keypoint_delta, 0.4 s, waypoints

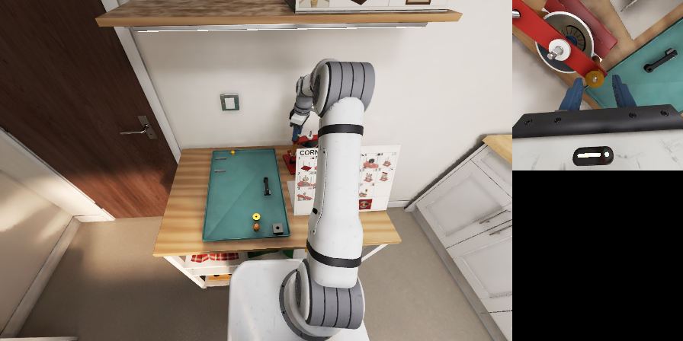R 187 564 693, -1 100 0, -50 0 -87, 44. Base. Head -2 50. Camera 1638, 0 76 65, 100 0 0

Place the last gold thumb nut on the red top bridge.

R463457425450499514509499485 B500500500
